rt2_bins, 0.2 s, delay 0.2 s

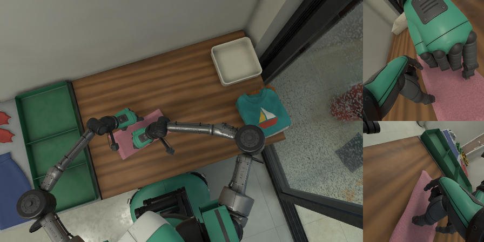R 447 -26 39, 16 2 -99, -19 98 -1, 53, tips 15 1 124, 15 93 126, 6 43 74, -10 41 66, -21 39 59. L 538 0 35, 0 -2 -100, -19 98 -2, 53, tips 15 0 125, 15 -94 126, 6 -44 74, -10 -40 66, -21 -39 60. Base. Camera 301 -155 1164, 16 -5 -99, -32 -95 0

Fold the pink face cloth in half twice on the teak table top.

0 128 127 123 128 128 128 115 128 128 128 128 128 128 128 128 128 128 128 128 128 128 128 127 128 123 128 128 128 113 128 128 128 128 128 128 128 128 128 128 128 128 128 128 128 128 128 128
